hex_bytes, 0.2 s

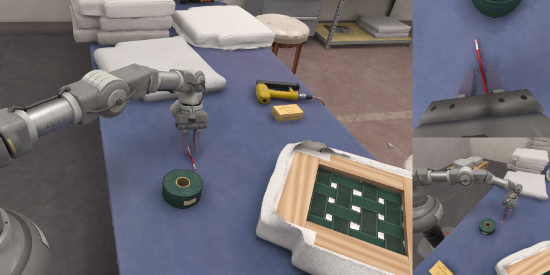R 32 770 944, 8 95 -31, -97 0 -24, 26. Camera 799, 7 61 79, 99 -11 0

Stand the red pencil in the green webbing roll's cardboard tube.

7EF7FD827800800800B98
